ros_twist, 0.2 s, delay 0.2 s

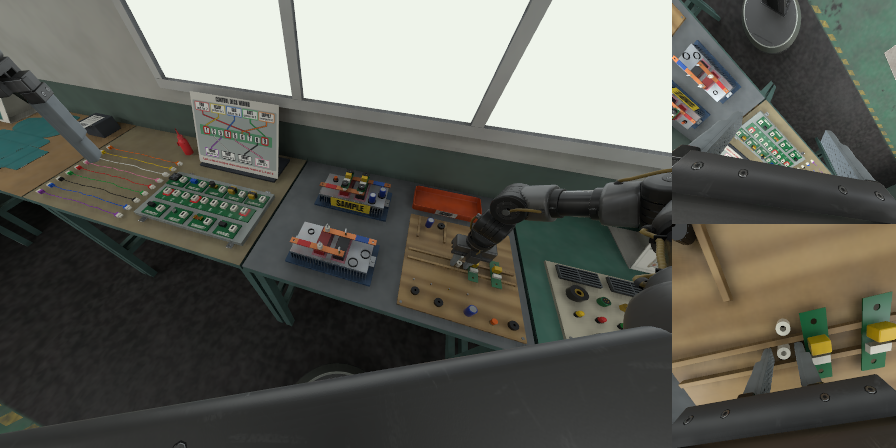R 430 -469 846, 0 0 -100, -44 -90 0, 30. L 400 320 1362, 0 0 -100, -22 98 0, 110. Base. Camera 124 -10 1532, 61 -8 -79, -14 -99 0

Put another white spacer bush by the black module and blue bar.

right_twist: {linear: {x: 0.000, y: 0.000, z: 0.000}, angular: {x: 0.00, y: 0.00, z: 0.00}}
right_gripper: {position: 0.002}
left_twist: {linear: {x: 0.000, y: 0.000, z: 0.000}, angular: {x: 0.00, y: 0.00, z: 0.00}}
left_gripper: {position: 0.110}
cmd_vel: {linear: {x: 0.000, y: 0.000}, angular: {z: 0.00}}
